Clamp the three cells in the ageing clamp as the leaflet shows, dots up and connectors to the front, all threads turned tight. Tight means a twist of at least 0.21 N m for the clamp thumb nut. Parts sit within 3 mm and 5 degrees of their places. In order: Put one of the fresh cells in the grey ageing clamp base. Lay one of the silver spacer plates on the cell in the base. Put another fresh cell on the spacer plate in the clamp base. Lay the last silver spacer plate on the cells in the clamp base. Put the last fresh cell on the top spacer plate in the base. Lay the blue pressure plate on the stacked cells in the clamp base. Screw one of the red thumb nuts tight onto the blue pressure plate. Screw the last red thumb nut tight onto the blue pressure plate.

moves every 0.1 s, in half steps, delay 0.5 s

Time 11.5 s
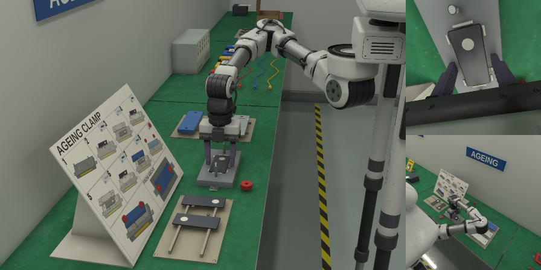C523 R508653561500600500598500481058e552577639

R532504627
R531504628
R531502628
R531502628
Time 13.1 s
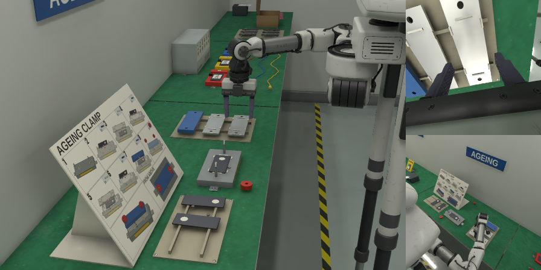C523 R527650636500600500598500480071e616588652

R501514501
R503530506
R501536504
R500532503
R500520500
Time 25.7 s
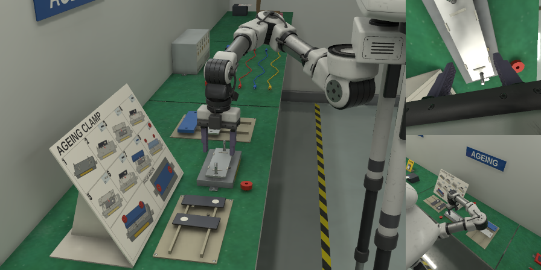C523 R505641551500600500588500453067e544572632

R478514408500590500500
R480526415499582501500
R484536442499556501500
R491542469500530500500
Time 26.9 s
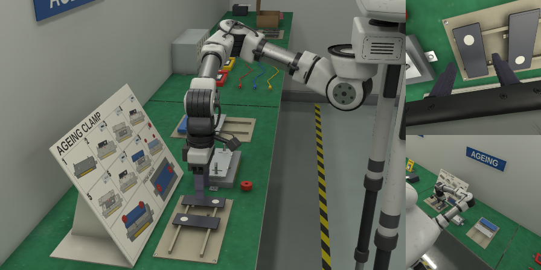C523 R495651513500600500483500402063e518573599

R499514501500502500500
R499528501
R500534500
R500530500
R500518500
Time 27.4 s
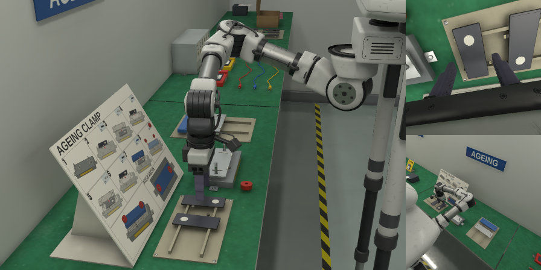C523 R495651513500600500483500402063e518573599

hold
hold
R500500500500500500481
hold
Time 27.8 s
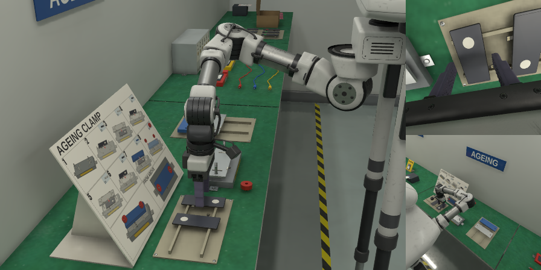C523 R495657513500600500482500402063e517576598

hold
hold
hold
R500498500500500500495
hold
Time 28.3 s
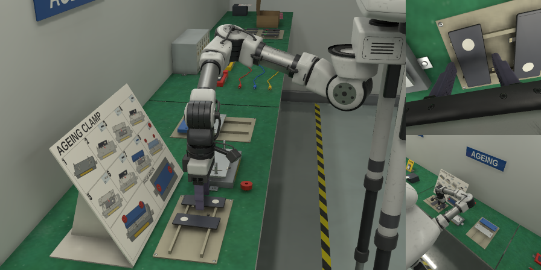C523 R495658513500600500482500402062e517576598

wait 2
R500474500
R500446503500496500500
R506424525500476500500
R513424552500452500500
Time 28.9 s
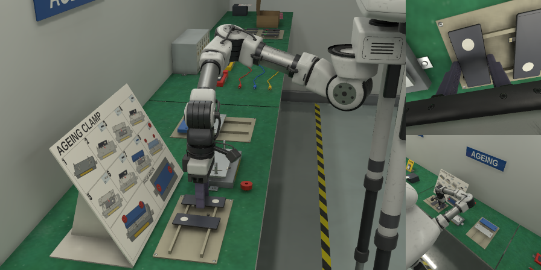C523 R495658513500600500482500402046e517576598

R519448578500428500500
R525478592500414500500
R526496599500408500500
R526500599500408500500
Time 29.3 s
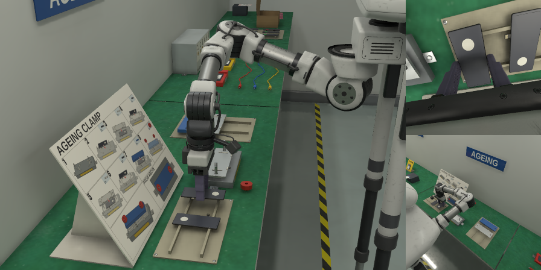C523 R496648515500600500488500401046e519572601

R525502597500408500500
R525504597500408500500
R523510593500410500500
R523520585501418499500
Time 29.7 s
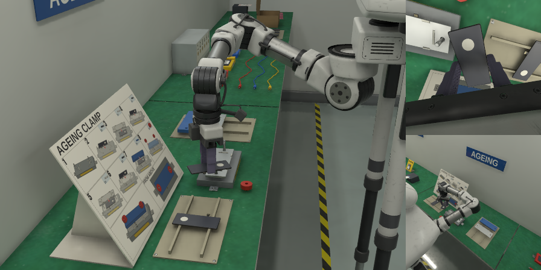C523 R501641536499600500551500414046e530572618

R515534556501444499500
R507544527500472500500
R501536507
R500518500
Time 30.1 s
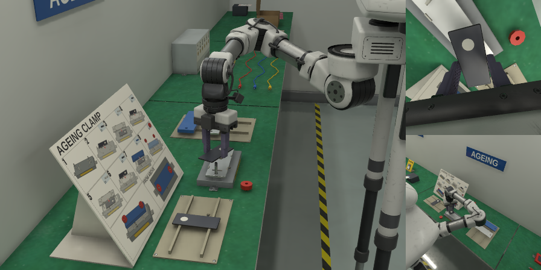C523 R506642553500600499589500455046e545579635

hold
R499502499
hold
R500500500
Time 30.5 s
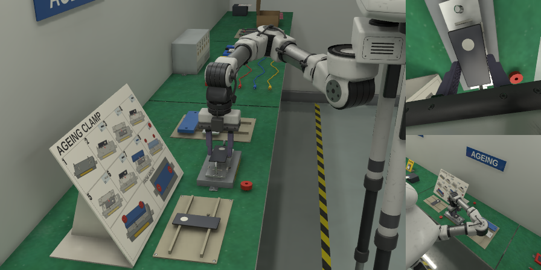C523 R508650561500600499598500481046e551586641

hold
hold
R500512500
R501522501
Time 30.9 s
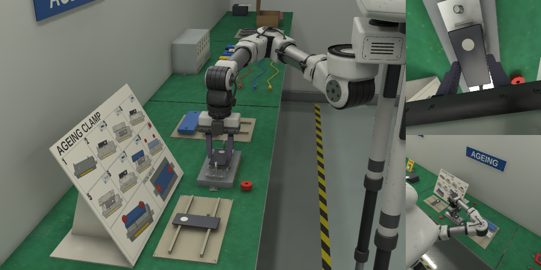C523 R508650561500600500598500480046e551586641

R501518501500498500500
hold
R500500500
hold
R500500500500500500512
hold
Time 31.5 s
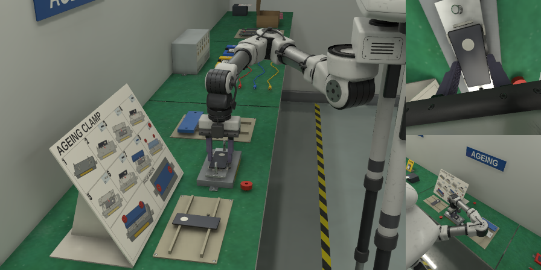C523 R508653561500600499598500481046e551587641

hold
hold
hold
hold
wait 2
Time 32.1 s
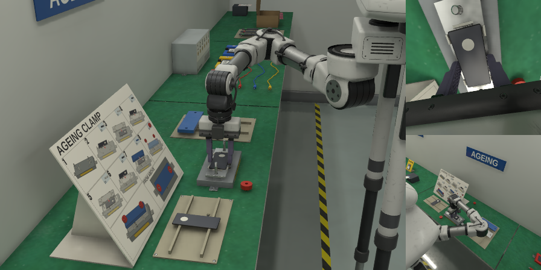C523 R508654561500600500598500481047e551587641

R500476500
R500450506500500500513
R499438535e535476515
R498444571e562488531
R497466606e588502542
R497488623e596514542
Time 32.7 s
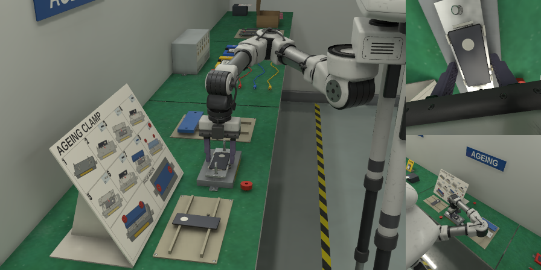C523 R508652561500600499598500481058e551587641

R495500633
R495502633501500501500
R495502633
R495502633
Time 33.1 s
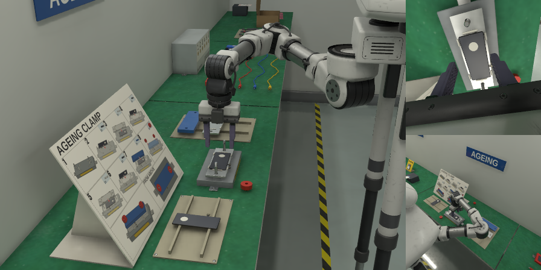C523 R508641574500600499598500481071e563584646

R494502634
R494504632
R494512626
R495522613
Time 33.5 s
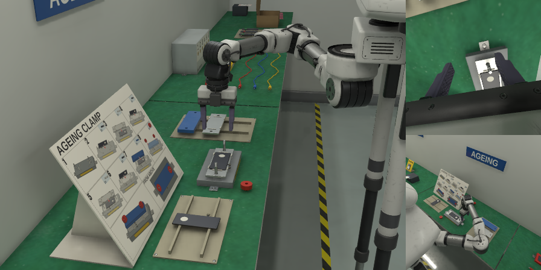C523 R507641598500600499598500481071e582588653

R496534578
R497538542
R499530516
R499516504
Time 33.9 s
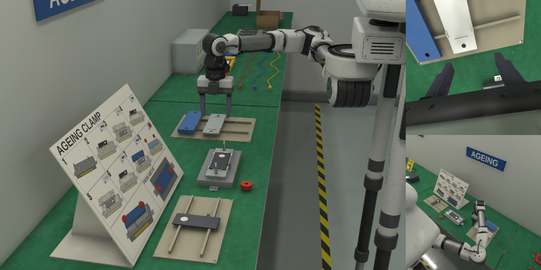C523 R506642629500600499598500481071e593590654

hold
hold
hold
R500516497
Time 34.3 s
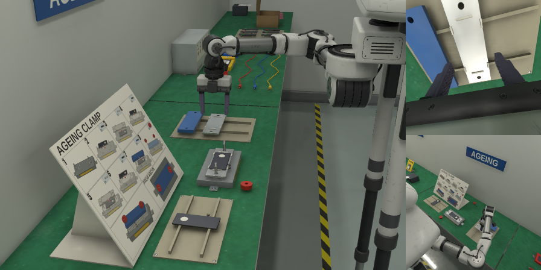C523 R506649641500600499598499481071e596594655

R501532496500502500500
R501538496
R500532497
R500520500
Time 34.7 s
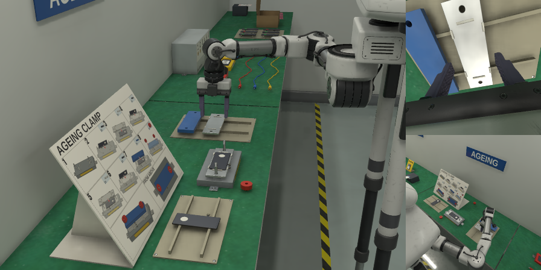C523 R506650641500600500598500481071e596594655

hold
R500500500
R500500500500500500474
hold
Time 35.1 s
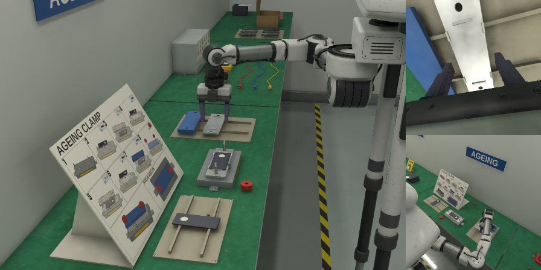C523 R506657640500600500598500480071e596598655

R500500500
hold
hold
hold
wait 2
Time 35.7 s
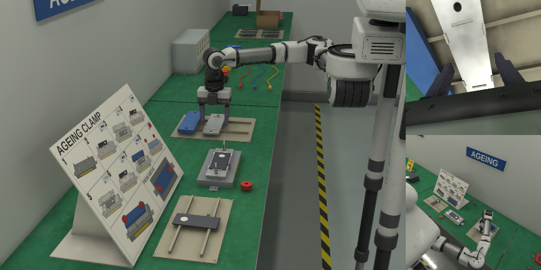C523 R506658640500600500598500480063e596598655

R500474500
R500448494
R501424470
R502420441
R502442407
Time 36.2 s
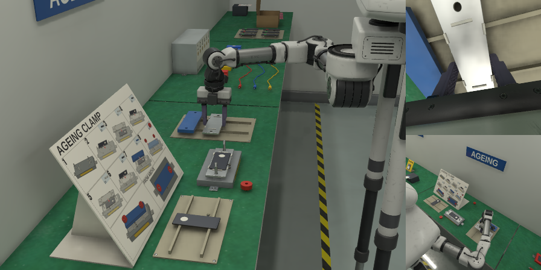C523 R506657640500600500598500480056e596598655

R505474381e465484496
R505494370e453496496
R506500368
R505502367
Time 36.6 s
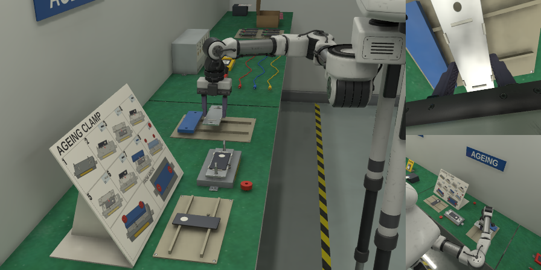C523 R506642632500600500598500480056e595591654

R505502367
R503502368
R505500370
R503502374
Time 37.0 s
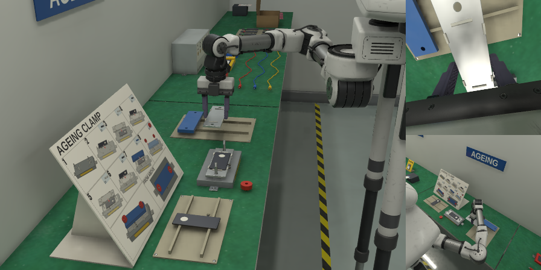C523 R507641609500600500598500480056e585588653

R503502383
R504506411
R502510441499500499500
R500510472
